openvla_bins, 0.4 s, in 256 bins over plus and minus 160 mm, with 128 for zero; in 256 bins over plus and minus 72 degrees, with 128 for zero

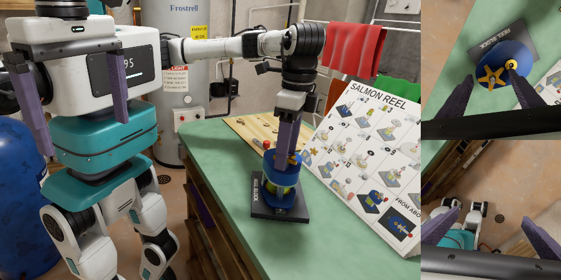R -196 -17 437, -1 89 45, -53 38 -76, 128. L 177 38 640, -2 89 46, 50 -39 77, 72. Base. Camera 476, 1 -89 -45

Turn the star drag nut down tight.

128 128 128 128 128 128 255 129 128 127 128 96 112 143 128 128 128
